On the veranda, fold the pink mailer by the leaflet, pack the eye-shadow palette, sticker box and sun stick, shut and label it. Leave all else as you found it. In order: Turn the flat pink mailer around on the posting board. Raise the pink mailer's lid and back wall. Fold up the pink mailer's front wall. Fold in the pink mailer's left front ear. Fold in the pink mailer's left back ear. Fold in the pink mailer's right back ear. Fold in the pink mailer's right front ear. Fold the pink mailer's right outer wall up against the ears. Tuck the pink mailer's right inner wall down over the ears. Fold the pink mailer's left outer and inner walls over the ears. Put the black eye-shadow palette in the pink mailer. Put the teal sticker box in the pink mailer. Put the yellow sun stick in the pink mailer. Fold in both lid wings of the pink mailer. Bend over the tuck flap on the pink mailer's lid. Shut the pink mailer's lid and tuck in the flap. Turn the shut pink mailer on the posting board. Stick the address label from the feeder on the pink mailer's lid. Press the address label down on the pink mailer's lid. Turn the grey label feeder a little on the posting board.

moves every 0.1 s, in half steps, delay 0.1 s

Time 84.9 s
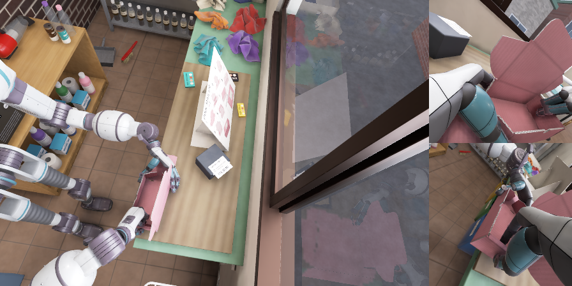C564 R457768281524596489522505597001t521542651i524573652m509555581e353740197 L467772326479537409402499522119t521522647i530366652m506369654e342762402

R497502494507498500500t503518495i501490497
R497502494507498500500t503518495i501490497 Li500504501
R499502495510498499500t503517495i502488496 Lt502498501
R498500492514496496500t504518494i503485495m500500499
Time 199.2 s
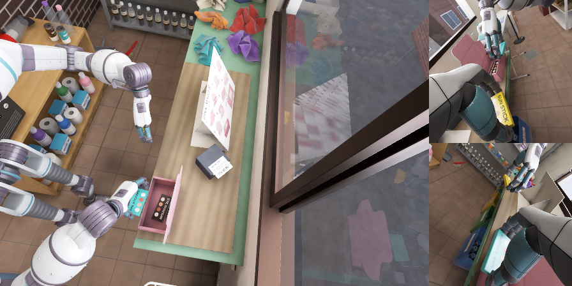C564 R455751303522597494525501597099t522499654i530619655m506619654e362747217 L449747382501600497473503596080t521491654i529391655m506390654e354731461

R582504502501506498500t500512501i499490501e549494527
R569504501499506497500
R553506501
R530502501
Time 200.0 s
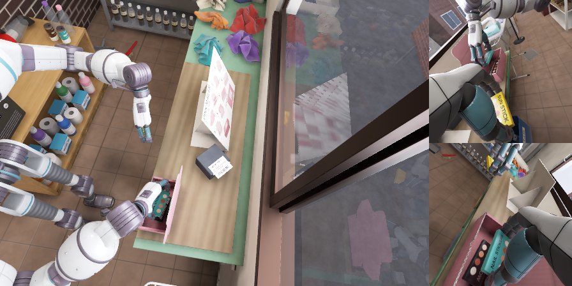C564 R471752303523597493529500596099t521499654i529618655m506619654e372746222 L449746382501600497473503596080t521491654i529391655m506390654e354731461

R513530498500504500500
R511542497
R505546499
R500550500
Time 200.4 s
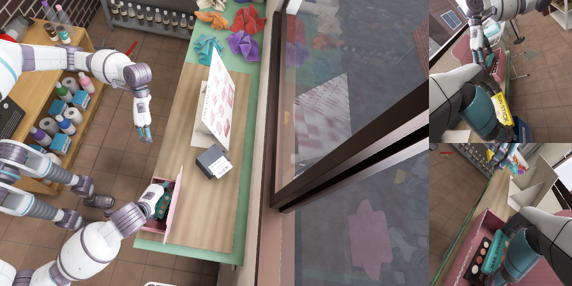C564 R473759302523597492530500595099t521499654i529618655m506619654e370747223 L449746382501600497473503596080t521491654i529391655m506390654e354731461

R499550502
R500538500
R500528500e485508505
R498520499e489508507
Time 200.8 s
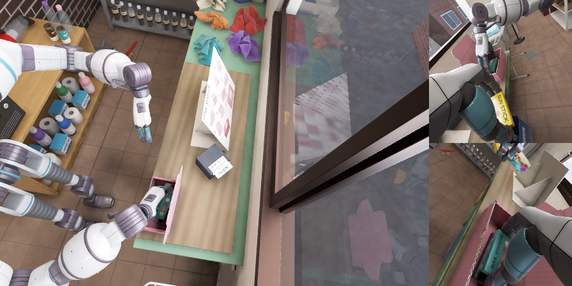C564 R473768303523597492530500595099t521499654i529618655m506619654e367749224 L449746382501600497473503596080t521491654i529391655m506390654e354731461

R500516500t500510501i500493501m500498500
R501508498t500503500i500498500m500499500
Rt500499500i500501500m500501500
R500502500
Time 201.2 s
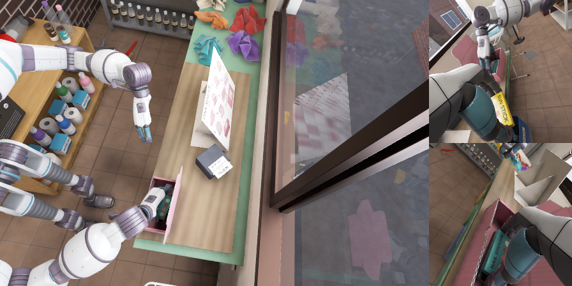C564 R473770303523597493530500595101t521498653i529619654m506620654e365749224 L449746382501600497473503596080t521491654i529391655m506390654e354731461

R500502500i500501500m500501500
Rt500500501m500501500
Ri500501500m500501500
Rt500498500i500503500m500503500
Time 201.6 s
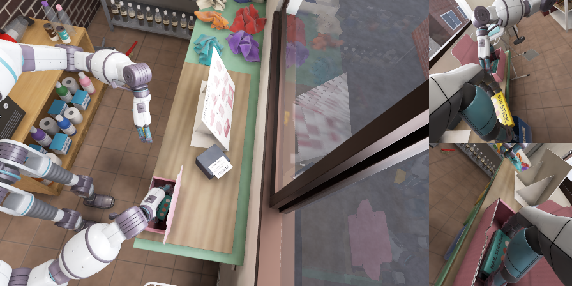C564 R473770303523597493530500595104t521496654i529621654m506621654e365749224 L449746382501600497473503596080t521491654i529391655m506390654e354731461

Rt500498500
hold
Rt500498499i500501500m500502500
Rt500497499i500502500m500503500
hold
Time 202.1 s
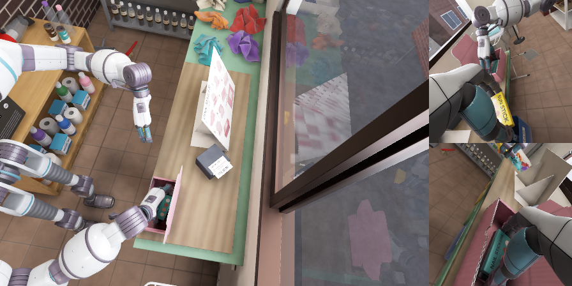C564 R473770303523597492530500595110t521494654i529624654m506624654e365749224 L449746382501600497473503596080t521491654i529391655m506390654e354731461

Rt500495499i500504500m500504500
hold
hold
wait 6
R500472500t501499500i500501500m500501500
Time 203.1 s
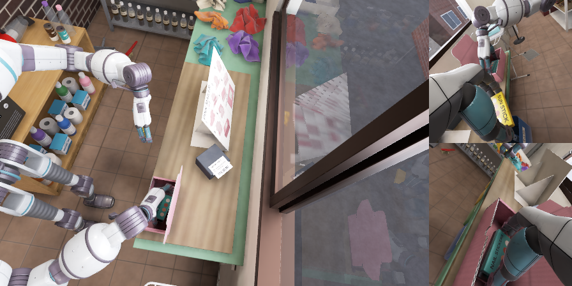C564 R473770303523597492530500595119t521488652i530629654m506629654e365749224 L449746382501600497473503596080t521491654i529391655m506390654e354731461

R500444500
R502428501t500499500
R500434500
R500434500
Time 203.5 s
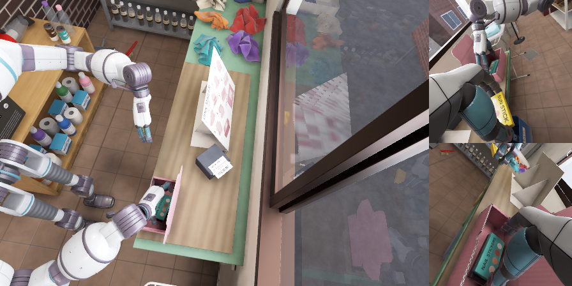C564 R473761303523597492530500595119t522487652i530629654m506629654e369747223 L449746382501600497473503596080t521491654i529391655m506390654e354731461

R498436496500498500500 L501500494
R483458481501488491500e494490478 L510502471500502500500
R471480462503476483500t500506501i500498500m500498500 L518504441502504501500
R468496444502468480500t500509501i500494501m500494500 L527506416501506503500
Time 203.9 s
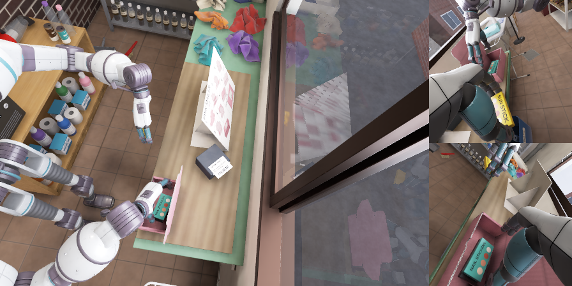C564 R471748301528596494525499597119t521487652i530629654m506629654e370744218 L450747378501600497474504596080t521491654i529391655m506390654e359732459

R476494430500464484500t500511501i500492500m500491500 L531504400501506503500e579532445
R487492420500462488500t500510500i500494499m500490500 L534506395501506503500e580536431
R497490415499460495500t500510500i501496498m500489500 L534506395502506501500e578532427
R505488413498460499500t500511500i501495499m500489500 L534506399500506500500e574528425
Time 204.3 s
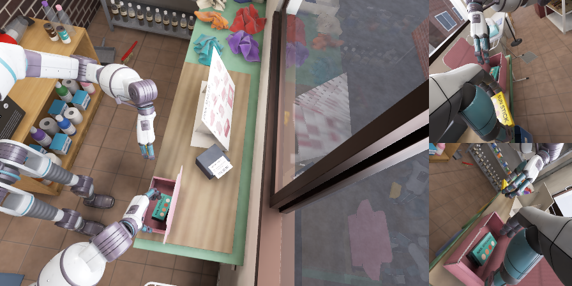C564 R467746286539592503499497600096t522501653i529617655m506619654e363737203 L456748358498600498478502598080t521491654i529391655m506390654e376739445

R511488414498462503500t500511500i500493500m500489500 L532506398499506502500
R518490415499462509500t500511500i500490500m500490500 L532508398499506502500
R525486419500462512500t500510500i500489500m500490500 L535504398500506500500
R527486427500462516500t500510500i500489500m500489500 L533508397500506500500
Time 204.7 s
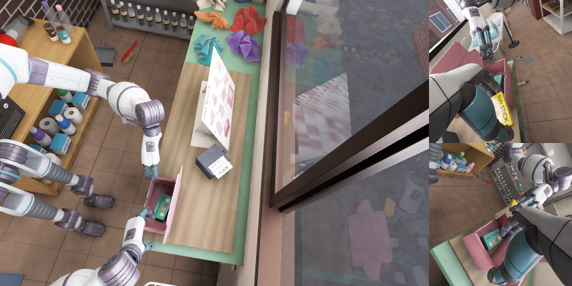C564 R468744272536593511475498597074t522513653i530609655m506606654e366730196 L462750339497600499482501598080t521491654i529391655m506390654e387742433

R528486437500464516500t500508500i500490500m500489500 L533508397499506502500e557512411
R529486447500466519500t500501500i500495500m500495500 L532506403499506502500e552510412
R526488455500468519500t500501500i500495500m500497500e569446497 L529504408499506502500
R518494473501480514500t500499500i500499500m500499500e549456492 L524506424500504500500
